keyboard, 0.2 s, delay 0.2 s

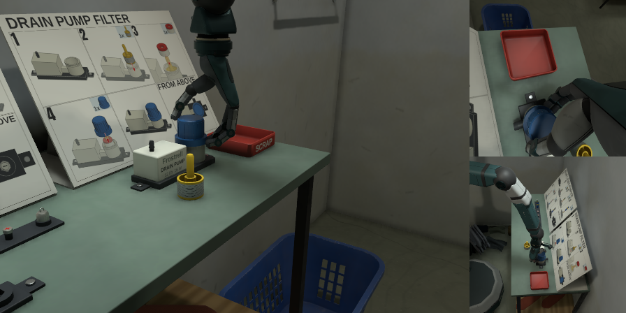R -69 227 801, -60 80 -1, 80 60 2, 61, tips 16 9 124, 21 85 125, 4 85 125. Base. Camera 1122, 1 33 94, 100 -2 0

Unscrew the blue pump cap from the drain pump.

> a1 w2 q20 x15 thumb 0 2 0 index 0 -2 0
